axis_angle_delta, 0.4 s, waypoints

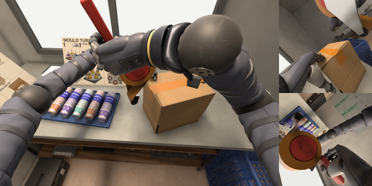R 431 90 1245, 88 47 2, -38 75 -54, 16, tips 17 33 124, 22 65 126, 3 62 125, -13 60 121, -27 58 109. L 597 15 992, -11 -46 -88, 7 88 -47, 96, tips 15 11 124, 21 -104 125, 4 -104 125, -12 -105 122, -28 -102 103. Base. Head 4 46. Camera 129 5 1390, 70 4 -72, 6 -100 0

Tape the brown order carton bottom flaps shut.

right position: 2.2 -4.0 0.1; rotation: 0.85 0.47 -0.25 4.7; gripper: 0.0; thumb: -1.0 2.5 -1.1; index: -0.1 -1.8 -0.6; middle: 0.1 -1.1 -0.5; ring: 0.0 -0.3 -0.1; little: 0.0 0.0 0.0
left position: 0.8 0.5 0.8; rotation: 0.96 0.25 0.09 2.4; gripper: 8.9; thumb: 0.0 0.0 0.0; index: 0.0 -0.1 0.0; middle: 0.0 2.2 0.2; ring: 0.0 0.1 0.0; little: 0.0 -0.1 0.0
base: 0.0 0.0 0.0
